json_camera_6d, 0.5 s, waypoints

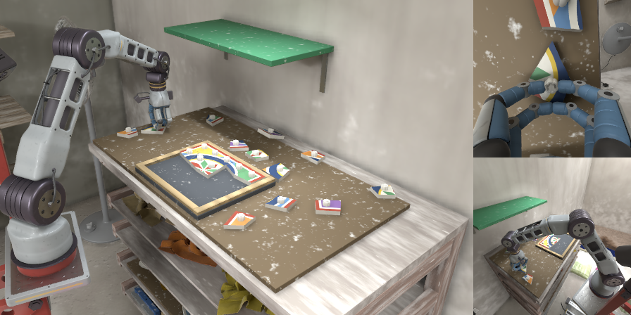R -286 -116 1690, 0 89 45, -46 -41 79, 14, tips 18 -15 131, 18 15 131, -18 6 129, -18 -5 130. Base. Camera 712, 0 -88 -47
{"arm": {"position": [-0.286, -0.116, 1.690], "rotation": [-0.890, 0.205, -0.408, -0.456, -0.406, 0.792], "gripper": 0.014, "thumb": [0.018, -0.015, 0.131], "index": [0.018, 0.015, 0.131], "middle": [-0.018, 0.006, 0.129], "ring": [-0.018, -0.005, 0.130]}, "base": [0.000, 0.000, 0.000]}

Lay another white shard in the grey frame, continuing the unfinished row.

{"arm": {"position": [-0.276, -0.151, 1.649], "rotation": [-0.935, 0.157, -0.317, -0.353, -0.427, 0.832], "gripper": 0.000, "thumb": [0.018, -0.004, 0.125], "index": [0.018, -0.002, 0.122], "middle": [-0.018, -0.007, 0.121], "ring": [-0.018, 0.008, 0.121]}, "base": [0.000, 0.000, 0.000]}
